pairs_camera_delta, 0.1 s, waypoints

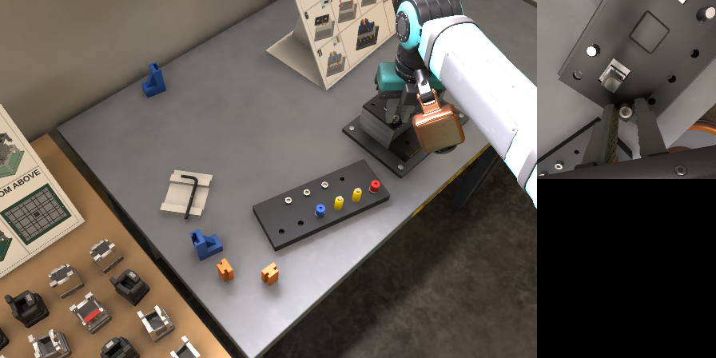R 252 -124 945, 0 54 84, 100 -3 1, 19. Camera 823, 0 -54 -84

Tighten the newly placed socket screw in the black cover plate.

position x=+0 y=+0 z=+0 rotation rx=+0.0 ry=-0.1 rz=-0.5
